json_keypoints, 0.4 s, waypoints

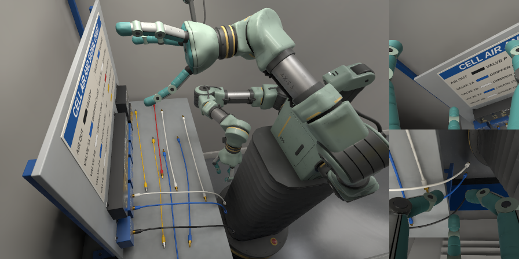R 361 13 978, 5 15 -99, -83 56 4, 38, tips 0 -26 147, 23 13 147, -24 14 147. L 655 42 1535, 98 0 -17, 0 -100 0, 142, tips 0 82 147, 71 -41 147, -71 -41 147. Base. Camera 639 403 1732, -19 -65 -74, -98 20 8
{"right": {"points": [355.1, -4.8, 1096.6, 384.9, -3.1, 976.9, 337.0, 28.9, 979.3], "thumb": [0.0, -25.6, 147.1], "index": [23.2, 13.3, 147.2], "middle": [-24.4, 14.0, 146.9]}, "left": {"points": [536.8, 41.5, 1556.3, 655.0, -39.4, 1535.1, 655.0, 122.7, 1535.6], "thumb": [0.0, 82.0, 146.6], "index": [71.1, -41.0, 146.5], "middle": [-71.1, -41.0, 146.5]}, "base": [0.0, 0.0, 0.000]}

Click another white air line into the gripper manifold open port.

{"right": {"points": [366.7, -64.5, 1087.0, 393.1, -81.1, 969.7, 367.9, -56.2, 965.9], "thumb": [0.0, -14.6, 146.1], "index": [13.0, 7.2, 146.2], "middle": [-14.1, 8.3, 146.0]}, "left": {"points": [537.0, 41.0, 1557.0, 655.1, -40.0, 1535.1, 655.0, 122.1, 1535.6]}, "base": [0.2, 0.4, 0.000]}
